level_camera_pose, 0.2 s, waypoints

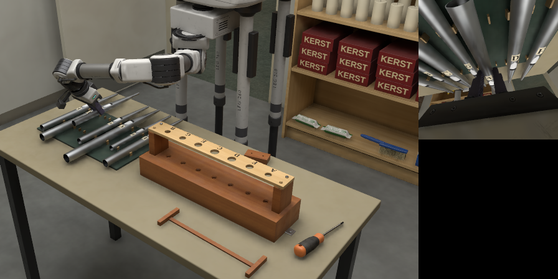R -389 862 1647, 32 85 41, -79 0 62, 21. Base. Camera 933, 1 51 86, 100 -1 0
R403715662532585541421500562021 B500500500

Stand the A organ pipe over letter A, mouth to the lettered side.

R412705656531587539421500562015
